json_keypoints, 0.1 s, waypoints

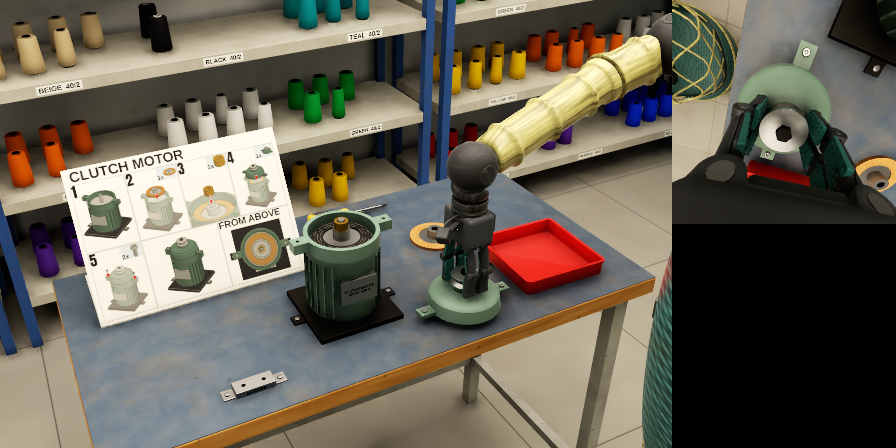R 589 -155 70, 0 0 -100, 94 -34 0, 52. Base. Camera -16 837 882, 59 -63 -52, -74 -67 -3
{"arm": {"points": [589.7, -154.7, 189.8, 555.6, -142.7, 69.8, 623.2, -167.3, 69.7]}, "base": [0.0, 0.0, 0.000]}

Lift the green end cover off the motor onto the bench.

{"arm": {"points": [588.8, -153.8, 186.3, 559.4, -144.3, 66.3, 617.7, -165.6, 66.4]}, "base": [0.4, 0.0, 0.000]}
